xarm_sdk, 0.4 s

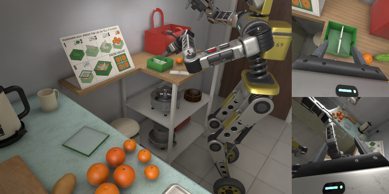R 362 -72 416, 21 87 -45, 77 14 63, 85. L 505 -98 145, 62 -32 -72, -46 -89 0, 73. Base. Camera 309 1245 632, 21 -83 -51, -97 -24 0
right.set_servo_cartesian([362.3, -71.8, 416.1, 125.6, -39.6, 141.8])
right.set_gripper_position(655)
left.set_servo_cartesian([505.2, -98.1, 144.6, -179.9, -43.9, -27.7])
left.set_gripper_position(566)
base.move(0.0, 0.0, 0.0)

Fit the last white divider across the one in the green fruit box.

right.set_servo_cartesian([362.3, -71.4, 415.9, 125.6, -39.6, 141.8])
left.set_servo_cartesian([418.5, -66.2, 139.4, -180.3, -41.5, -12.8])
left.set_gripper_position(601)
